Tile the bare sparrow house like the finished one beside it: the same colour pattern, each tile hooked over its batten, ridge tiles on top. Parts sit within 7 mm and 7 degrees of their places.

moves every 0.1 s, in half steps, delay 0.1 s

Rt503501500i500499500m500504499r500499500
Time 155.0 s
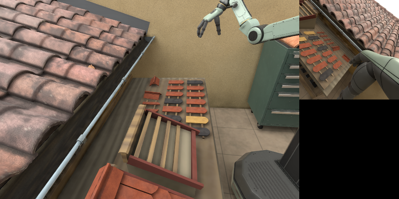C534 R602573560500600500400500495115t519487648i527625649m505626650r484626645e656567502

Rt500510501i501501499m500516496r500488502
Rt499511501i501485504r499483503
Ri502483504m500512497r496483502
Ri503483504m500507499r496483501
Rt500501500i504482502m500506499r498483500
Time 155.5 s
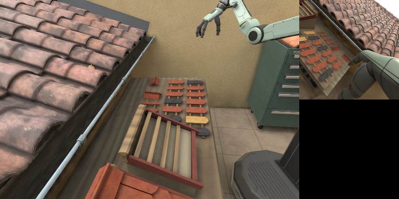C534 R602573560500600500400500494108t519498649i529608653m505643646r480606648e656567502

Ri503482501m500505499r500483499
Ri501482500m500504499r501483498
Ri499483499m500502500r502484497
Ri498483498r502484496
Ri498483497r502485495
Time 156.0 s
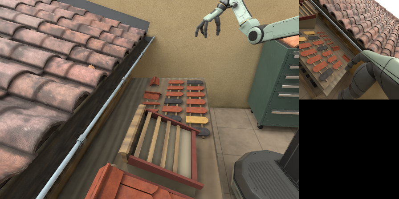C534 R602573560500600500400500494099t519499649i532584654m505649645r481582646e656567502

Ri498483496r502485494
Ri498484495r502486494
Ri498484494r502486493
Ri498486494r502487492 B505500505
Ri498490495r502487491 B517500517
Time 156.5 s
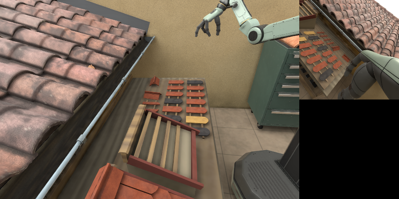C534 R602573560500600500400500494085t519499649i528558647m505649645r485559636e656567502

Ri499494496r502488491 B530501531
R485504495i499496497r502489490 B537501539
Ri500497497r502490490 B536501536
Ri500497497r501490489 B526501525
Ri500497497r501491489 B511500511
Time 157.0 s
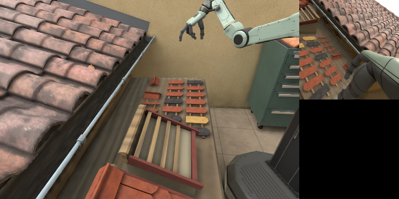C534 R567573544501600500401501483081t519499649i527548640m505649645r488541621e631567494

R520494506i499497496r501492488
Rr501493488
Ri499498496r501494489
Ri499497496r500497491
Ri500497496r500499493
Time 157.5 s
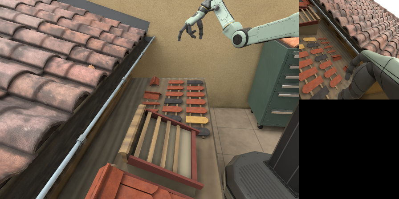C534 R568573544500600500402500482079t519499649i526544635m505649645r489529603e628567493

Ri500497496r500500495
Ri500498496r500501495
Ri500498496r500501495
Ri500498496r500501495
R498502499i500498496r500501495
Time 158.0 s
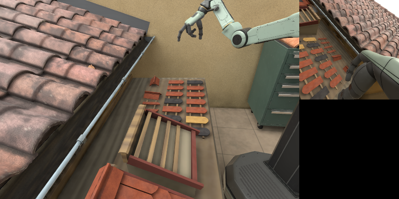C534 R567573544500600500402500482077t519499649i525540628m505649645r489529594e627567493

R500512500i500498496r500502496e500512500
R502526500i500499496r500502496e500528500
R502538500i500499496r499502496e500540500
R500540500i500499496r499502496e500540500
R498532500i500499495r499502496e500532500
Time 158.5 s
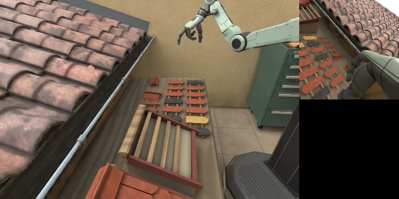C534 R567579544500600500402500482075t519499649i525538621m505649645r488532587e628572493

R500516500i500499495r500502496e498518500
Ri500499495r500502496
Ri500499495r500503496
Ri500499495r500503496
Ri500500495r500503497
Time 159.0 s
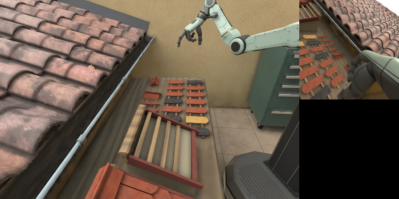C534 R567583544500600500402500482074t519499649i525536612m505649645r488537579e627577493

R500502498i500500495r500503497
R491508479499498504500i500500495r499503497
R483516453498494509500i500500495r499503497
R479524429496492511500i500500495r499503497
R480526412495490513500i500501495r500503497
R484524403493488516500i500501496r500503497
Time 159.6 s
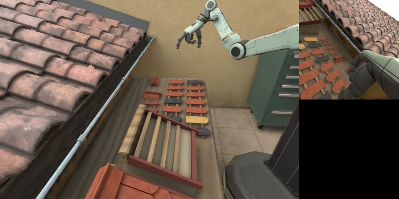C534 R564586535494600499402494479074t519499649i525536604m505649645r487541574e627585488

R487522400493488514500i500501496r500503497
R489520400494490512500i500501495
R489520400494492512500
R491518397494492510500i500501496
R495516397496492507500i500501496
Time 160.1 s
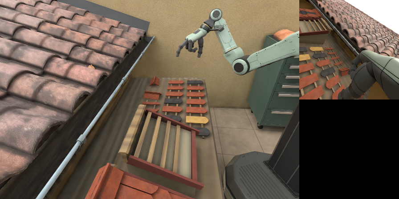C534 R559592505481598494407480470075t519499649i525537597m505649645r487545571e629606471

R495514399497494507500i500502496
R495514399497496505500i500502496
R495514397497496503500i500502496
R497512398497496503500i500502496
R497510398497496505500i500502496
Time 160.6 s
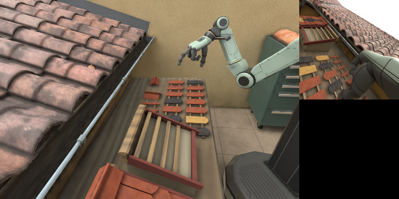C534 R557596476476597492409475466076t519499649i525540590m505649645r487545571e630618456

R497510398i501502496
R499510398497498503500i501502496
R498510396i501502496
R499508398498498500500i500503497
R497506398498498500500i500503497
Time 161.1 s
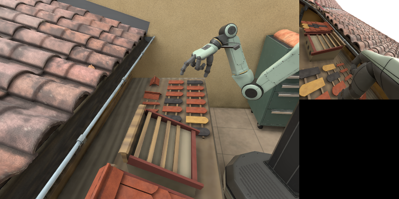C534 R556598451474596490411472465078t519499649i526543584m505649645r487545571e631624442

R497506398499498502500i500503497
R495504399i500503497
R494502413i501503497
R492502432498498500500i501503497
R495500460
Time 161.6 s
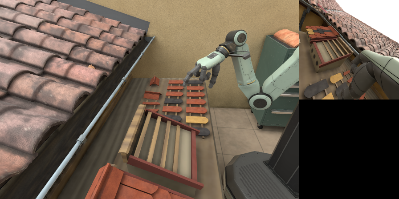C534 R554600424473596490411471464080t519499649i527548579m505649645r487545571e632629428

R497500486
hold
Ri500500499
R500502502
R504520516500504498500
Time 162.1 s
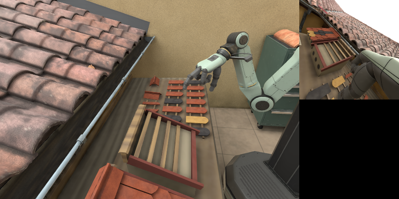C534 R553600419473596489412471464082t519499649i527550577m505649645r487545571e631629425

R508544535501510496500
R512564553502516489500
R514578560503524485500
R512584561502530483500
R511584557504532483500
